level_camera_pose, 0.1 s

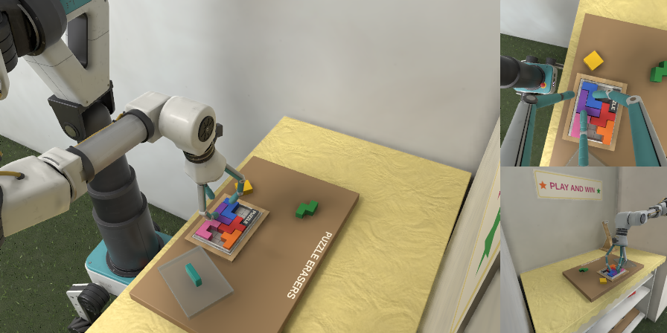R -100 734 709, 9 96 25, 67 13 -73, 42, tips 0 -27 200, 24 14 200, -24 14 200. Camera 800, -3 66 75, 100 4 0
R475684427509596525567513427042t500500500i500500500m500500500

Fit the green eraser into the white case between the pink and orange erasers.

R475683427509596525567513427042i501500500
